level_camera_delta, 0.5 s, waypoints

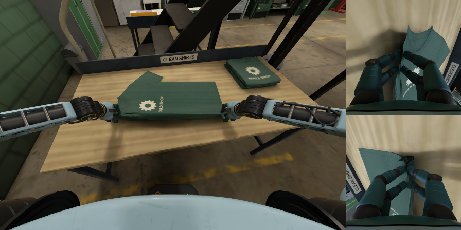R 286 499 378, -1 84 55, 1 55 -84, 0, tips 18 -2 131, 19 14 131, -19 19 129, -19 2 128. L -308 499 372, 0 84 54, -1 -54 84, 2, tips 19 6 130, 19 -12 130, -19 -19 129, -19 -1 129. Base. Head 0 54. Camera 571, 0 81 58, 100 0 0

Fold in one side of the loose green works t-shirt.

R500528461503499500499t500526482i500460473m500468483r500528475 L501529461503500500498t500475484i500538474m500532483r500470474 B500500500 E499500
